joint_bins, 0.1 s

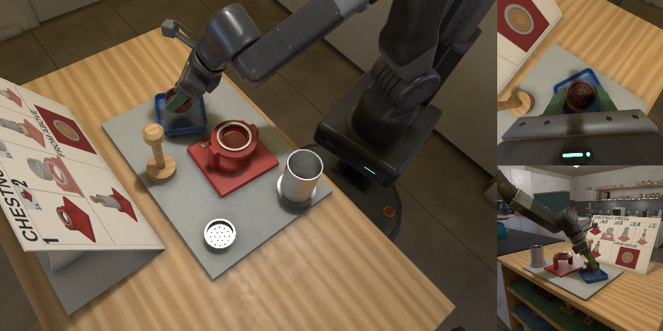R joints 28 25 99 -32 35 -121, 465 -350 80, 23 -46 -86, -89 -45 0, 57. Torso joints 391. Camera 823 81 700, -44 -28 -85, -63 78 7

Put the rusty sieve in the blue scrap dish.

128 128 128 128 128 128 109 128
